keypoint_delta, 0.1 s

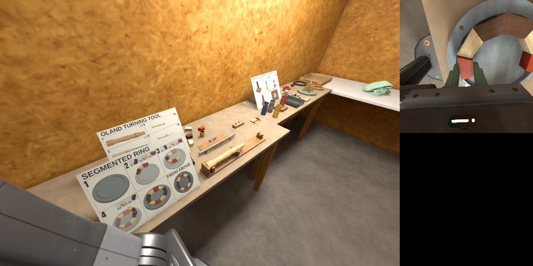R -477 638 136, 0 100 0, -63 0 78, 27. Base. Camera 689, 0 60 80, 100 0 0

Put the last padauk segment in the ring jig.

R500504498483501520517501478 B500500500
